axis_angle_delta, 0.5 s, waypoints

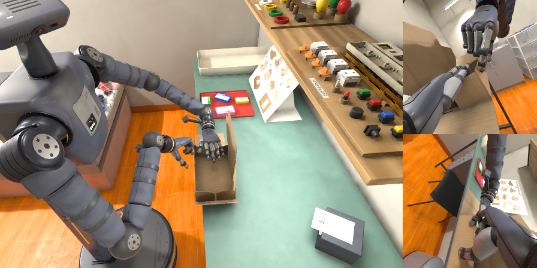R 406 43 914, 45 -16 -88, 33 95 -1, 37, tips 15 11 124, 15 83 125, 6 44 74, -10 41 66, -22 39 59. L 480 86 852, -10 -59 -80, -16 81 -57, 28, tips 57 -104 74, 27 -144 97, 4 -150 106, -18 -145 97, -41 -121 87. Base. Camera 449 -630 1664, 2 74 -68, 100 -6 -4

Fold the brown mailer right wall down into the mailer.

right position: 0.2 -0.1 -0.2; rotation: 0.49 0.79 0.37 0.7; gripper: 3.8; thumb: 0.0 0.0 0.0; index: 0.0 0.2 0.1; ring: 0.0 0.0 -0.1; little: 0.0 0.0 0.0
left position: -0.3 0.0 -1.7; rotation: 0.11 0.99 -0.01 2.7; gripper: 2.9; thumb: -0.2 0.1 0.2; index: 0.0 0.1 0.1; middle: 0.0 -0.3 -0.4; ring: 0.0 0.0 0.0; little: 0.0 0.2 0.3
base: 0.0 0.0 0.0
